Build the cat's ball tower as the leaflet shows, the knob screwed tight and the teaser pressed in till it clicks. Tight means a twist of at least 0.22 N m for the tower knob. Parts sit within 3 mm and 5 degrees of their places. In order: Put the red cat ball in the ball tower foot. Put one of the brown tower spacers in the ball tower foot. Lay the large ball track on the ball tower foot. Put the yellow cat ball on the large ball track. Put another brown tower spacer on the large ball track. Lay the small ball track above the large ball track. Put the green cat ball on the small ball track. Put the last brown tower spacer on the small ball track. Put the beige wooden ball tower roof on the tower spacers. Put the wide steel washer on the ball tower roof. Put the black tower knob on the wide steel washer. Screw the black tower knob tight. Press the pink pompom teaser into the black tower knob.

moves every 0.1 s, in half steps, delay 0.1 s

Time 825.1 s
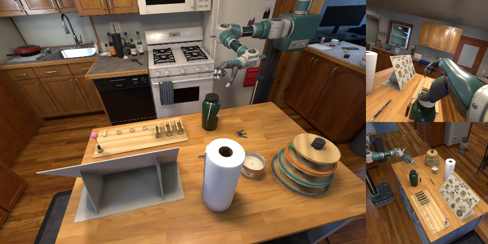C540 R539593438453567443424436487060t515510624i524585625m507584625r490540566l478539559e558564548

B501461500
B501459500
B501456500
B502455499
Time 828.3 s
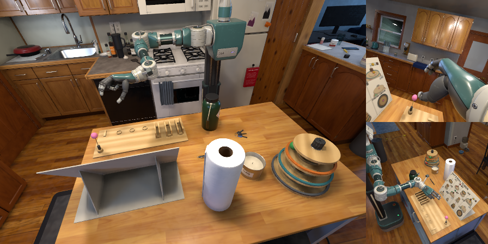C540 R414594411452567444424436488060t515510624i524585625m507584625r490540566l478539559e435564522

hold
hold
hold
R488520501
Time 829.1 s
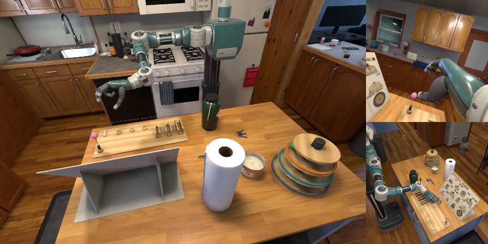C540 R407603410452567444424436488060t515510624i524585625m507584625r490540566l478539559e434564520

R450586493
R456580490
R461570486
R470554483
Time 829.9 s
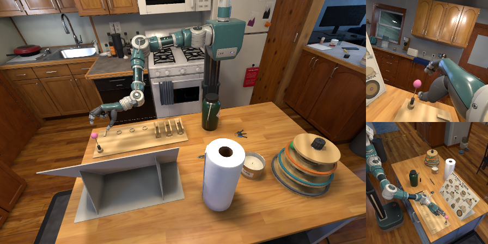C540 R393628405452567443425436487060t515510624i524585625m507584625r490540566l478539559e437568506

hold
R496506493t500503500i499497500m500497500
R489516482t500505500i499495500m500495500
R483524476t500505500
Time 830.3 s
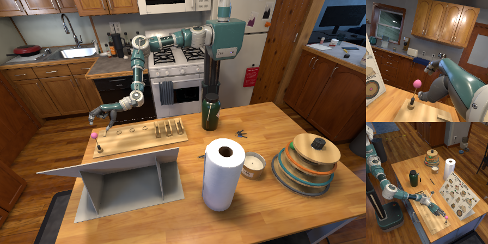C540 R392629404452567443425436488058t515511624i524583625m507583625r490540566l478539559e437568505

R481526476t500505500i500495500m500495500
R482524480t500504500i500495500m500495500
R485520483t500504500i500495500m500495500
R490514488t500504500i500495500m500495500
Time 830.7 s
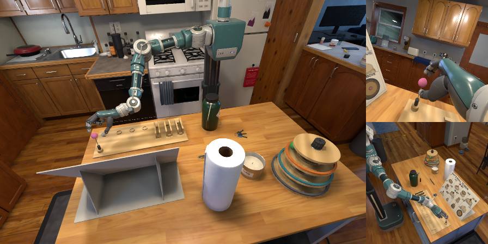C540 R388634398452567443425435487046t515516624i523577625m507577625r490540566l478539559e440571498

R493510491t500504500i500495500m500495500
R498506499t500504500i500495500m500495500
Rt500504500i500495500m500495500
Rt500504500i500495500m500495500
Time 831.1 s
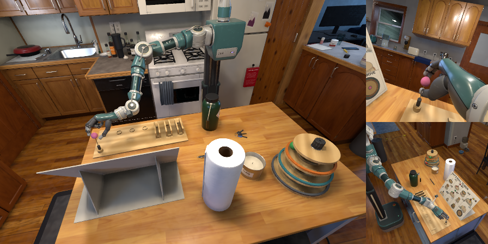C540 R386636396452567443425435487035t515521624i523571625m507571625r490540566l478539559e442573494

Rt500504500i500495500m500495500
Rt500505500i500495500m500495500
Rt500505500i500495500m500495500
R502498501t500501500i500495500m500499500
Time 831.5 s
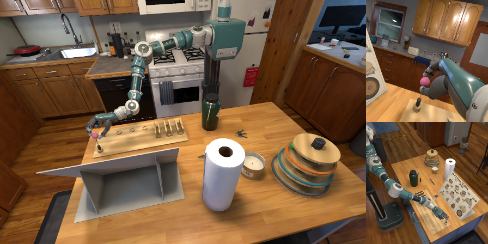C540 R386636396452567443425435487026t515525625i523565626m507566626r490540566l478539559e442573494

Rt500504499i500498499m500497499
R502498501499500498500t501512497i499496498m499494497r500501498l501500499
Rt501516496i499494498m499492497r500500497l501500497
hold
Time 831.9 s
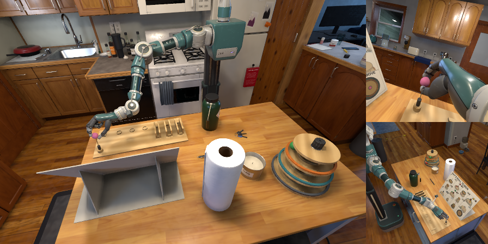C540 R386636396453567443424436487023t515526624i523564625m506564625r490540565l479539559e442573494

Ri499493498r500500497
Rr500500497l501500498
Rl501501498
R503496503r500500497l500501498
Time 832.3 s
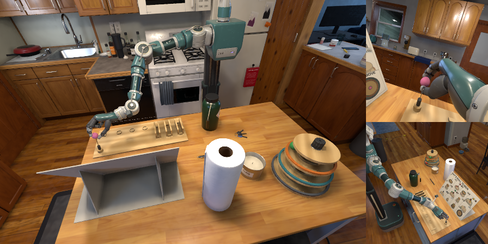C540 R386636396453567443424436488022t515527624i523563625m506564625r490540561l479539555e442573494

R503488503l500500498
R505476505
R511464503r500501497l500501498
R521458500500498500500
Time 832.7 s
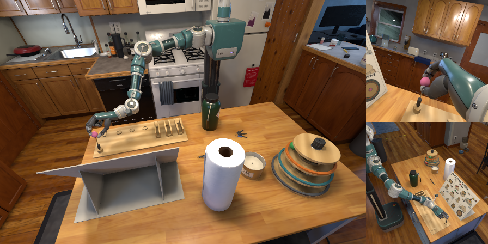C540 R387634396452567443424436488022t515527624i523563625m506564625r490540559l479540553e441572495

R542454492502494499500
R561452487504492499500
R584454481504490499500r499501499l500501499
R599456476506488498500e497486497
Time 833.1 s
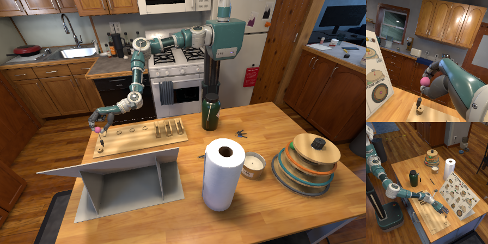C540 R398624394456569443424437483022t515527624i523563625m506564625r490541557l479541552e439569500

R609458474506486498500t502516495i499493498m500492497
R611458473506486498500t502518495i499492498m500491497r500502499
R612462477506486498500t502520494i499491497m500490496
R612462477505486496500t501517496i499492498m500492497
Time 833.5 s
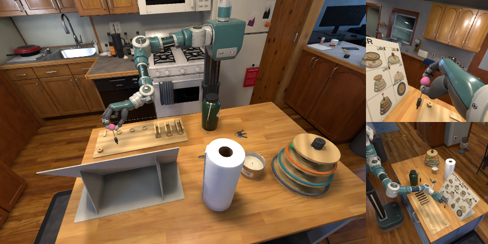C540 R418617388461572442426438474022t515527624i524563625m506564625r490543556l478542551e439567500

R612462477505486496500t501513496i499493498m500493497
R611464479508486498500i499494498
R613466481508484498500e514492467
R613466481505484496500e517490464
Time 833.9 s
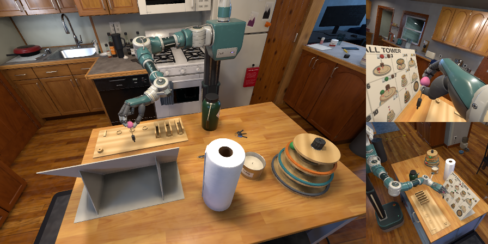C540 R440610384468575442427441464022t515527624i524563625m506564625r490543556l478542551e441566495

R613466481505484496500e520488459
R613468481508486498500
R613468481506486498500
R615468480505484496500
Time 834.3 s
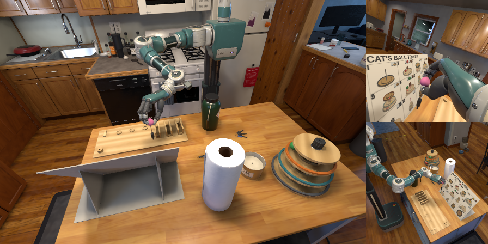C540 R463604379475578443431445454022t515527624i524563625m506564625r490543556l478542551e445564487

R613468481505484496500
R614470483505484496500e538484452
R615472482505484496500
R615470482505484496500
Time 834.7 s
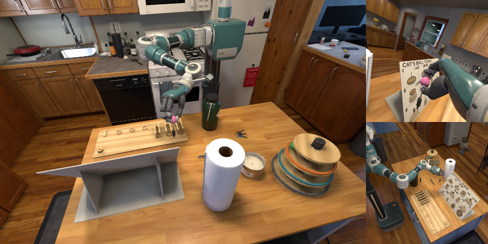C540 R487598375484581443435448445022t515527624i524563625m506564625r490543556l478542551e452562477

R614470483503484497500
R614472483503484497500e551488452
R614472483503484497500e555484453
R615472482503484495500e560484454
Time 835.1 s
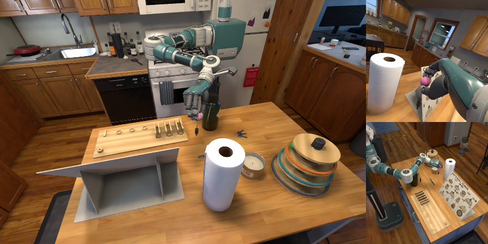C540 R510592370492583445440451436022t515527624i524563625m506564625r490543556l478542551e462560467

R614472485501484496500e561486458
R614470485501484496500e562486462
R614470485499482498500e566490463
R614470485499482498500e567488467
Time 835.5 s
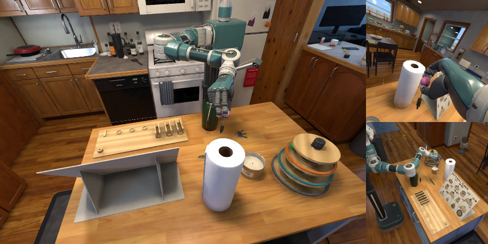C540 R534587366500584445447454429022t515527624i524563625m506564625r490543556l478542551e475556458

R615472487499482496500
R613472487497482497500
R615472487497482497500e572494476
R615476487495480497500e573490479
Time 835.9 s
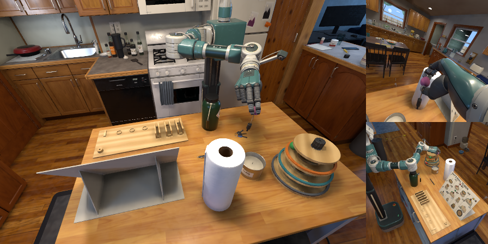C540 R557581363508583445455454423022t515527624i524563625m506564625r490543556l478542551e489554451

R617478488493480496500
R615482488493480496500t502516496i498492498m500492497
R616486490493482496500t502518496
R616494490491482498500t502520494i498490497m500491496e587508490
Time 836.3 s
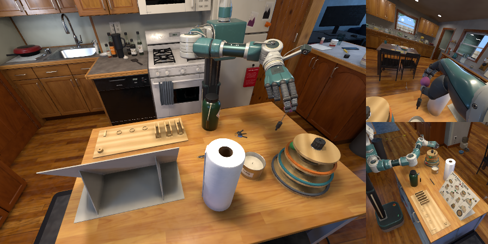C540 R581577359518581444465452420022t515527624i523563625m506564625r490543556l478542551e505553447

R614500493491482498500e588510494
R609502494491484498500e587512498
R597506498491486498500t502519494e578514503
R583510500491488498500e570512505
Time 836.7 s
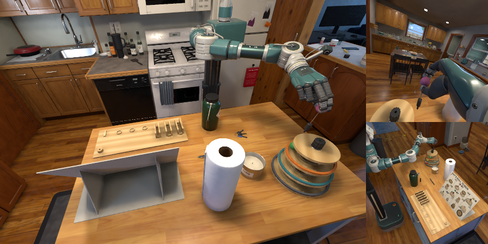C540 R604577357525578442474448419021t515528624i523563625m507564625r490543556l478542551e522555446

R565516501493492498500
R549520503496494499500
R532522503496496499500t501513497i499493498m500493498
R518520503
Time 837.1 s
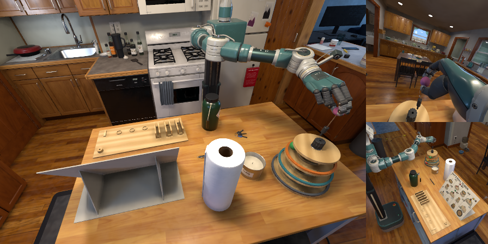C540 R618581357529575441479444420021t515527624i523563625m507564625r490543556l478542551e535558447

R507512502
R501504504
hold
hold
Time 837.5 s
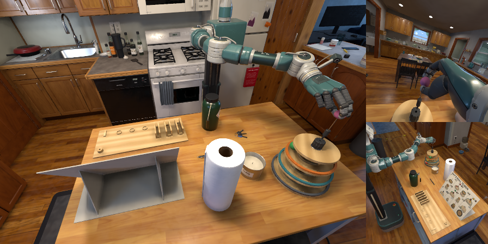C540 R618583357530574440479444420022t515527624i523563625m507564626r490543556l478542551e536559447

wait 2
R502502506
R502508508498500499500
R502510508496500499500
R500510508
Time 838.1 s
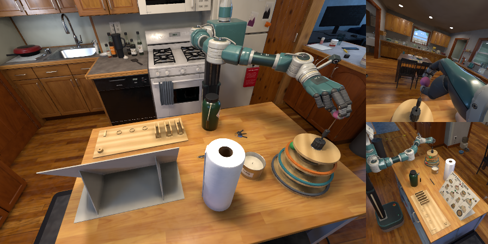C540 R618584357530573439479443421022t515527624i523563625m507564626r490543556l478542551e535560447

R500506506
hold
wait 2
R501500504
R501502502
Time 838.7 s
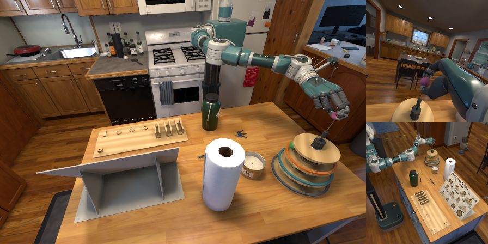C540 R618585358530573439479442421022t515527624i523563625m507564626r490543556l478542551e535561447

R501506502
R502508501
R503510503
R501510504
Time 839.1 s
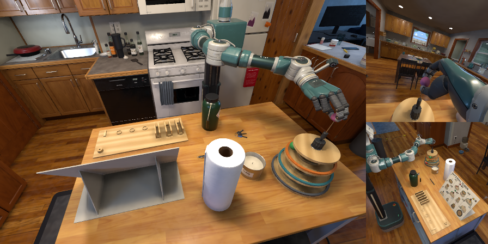C540 R618586357530573439479443421022t515527624i523563625m507564626r490543556l478542551e535562447

R501512504
R499512504
R501512504
R501512504t502515496m499492497
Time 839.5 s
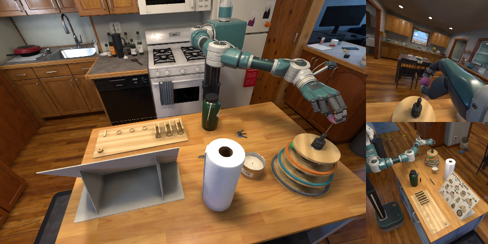C540 R618588358530573439479442421022t515527624i524563625m507564626r490543556l478542551e535563447

R502510501500500500500t502517495i499491497m499491496
Rt502518495i498490497m499490496
Rt502518495i498489497
R501508502m500490496
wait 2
R501504502
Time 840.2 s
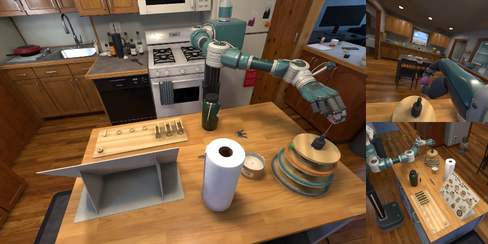C540 R618589358530573438479442421021t516528624i524564625m507564625r490543556l478542551e535564447

R502500501
R502496501
R501496502
R501496502
Rt501517495i498491497m500492496
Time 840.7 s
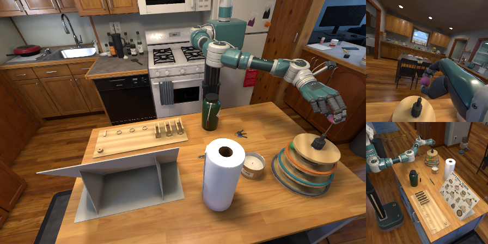C540 R618589358530573439479442421021t516527624i524563625m506563625r490543556l478542551e535564447

Rt502519494i498490497m500491496
hold
Rt502517495i499492497m499493497
Rt502522493i498490496m499490496
R501500504t502525492i498488496m499489495
R501502504t503528490i498487495m500487494
R501504502
R501508502t502520494i499490497m500491496e506498500
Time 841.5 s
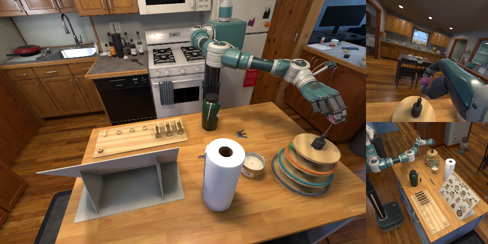C540 R618589357530573439479442421020t515528624i523563625m506563625r490543556l478542551e535564447

R502510501t502519494
R502512501t502521494i498488497m499490496
R502514499t502524492i497487496m499488495
R502514499t502526491i497485495m500487494
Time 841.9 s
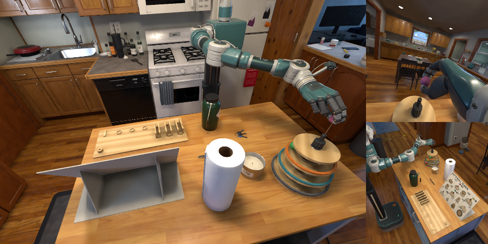C540 R618589358530572438479442421020t516528624i524564625m506563625r490543556l478542551e535563447

Ri497484494
Rt502525491
hold
Rt502524492i497485495
R502506501t501522493i497486495m499488495
R502500501t501520494m499489496
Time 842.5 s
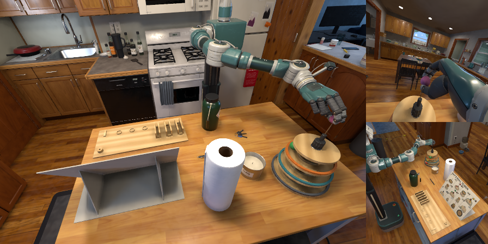C540 R618589357531572438479442421020t516529624i524564625m507563625r490543556l478542551e536563447

R501496502t501520494i498487496m499490496
R501494502t501520494i498488496
Rt501520494
R501494504i498489497m500491496
